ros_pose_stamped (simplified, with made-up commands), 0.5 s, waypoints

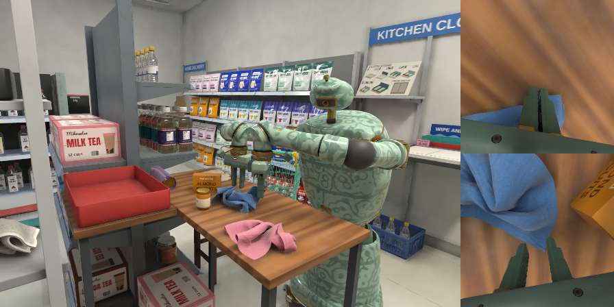R 576 -119 40, 0 0 -100, 27 -96 0, 26. L 595 38 51, 0 1 -100, 78 63 1, 2. Base. Camera 1198 715 374, -56 -80 -20, -82 57 2
right_pose: {position: {x: 0.5759, y: -0.1187, z: 0.0399}, orientation: {x: 0.991, y: 0.137, z: -0.001, w: 0.001}}
right_gripper: {position: 0.0260}
left_pose: {position: {x: 0.5947, y: 0.0376, z: 0.0505}, orientation: {x: -0.430, y: -0.903, z: -0.003, w: 0.000}}
left_gripper: {position: 0.0018}
base: {forward: 0.0000, left: 0.0000, turn_left: 0.000}

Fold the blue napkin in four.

right_pose: {position: {x: 0.5789, y: -0.1186, z: 0.0323}, orientation: {x: 0.985, y: 0.172, z: -0.001, w: 0.001}}
right_gripper: {position: 0.0320}
left_pose: {position: {x: 0.5947, y: 0.0376, z: 0.0504}, orientation: {x: -0.432, y: -0.902, z: -0.004, w: 0.000}}
base: {forward: 0.0000, left: 0.0000, turn_left: 0.001}
